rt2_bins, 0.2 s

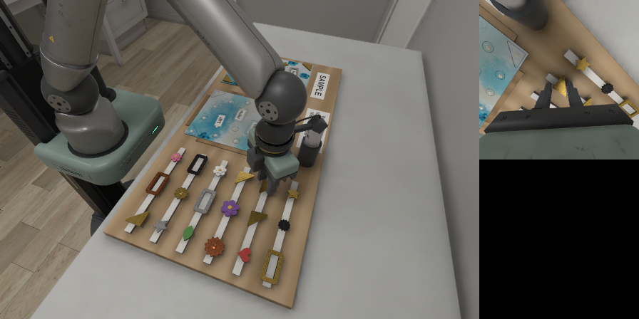R 547 -34 38, 1 0 -100, 71 -71 0, 30. Camera 592 -349 503, -21 59 -78, 94 34 1

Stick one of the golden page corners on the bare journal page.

0 128 128 128 128 128 128 208
